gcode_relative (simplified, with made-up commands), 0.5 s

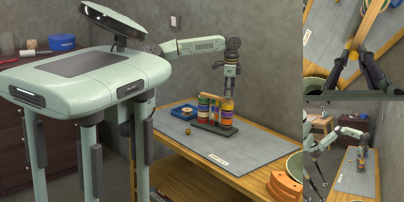R 749 -123 213, 0 0 -100, 92 38 0, 25. Base. Camera -832 -916 866, 73 58 -37, 62 -79 0

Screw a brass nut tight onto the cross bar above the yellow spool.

G91 G1 X0.8 Y-0.8 Z1.6 A0.0 B0.0 C0.0 S20.0
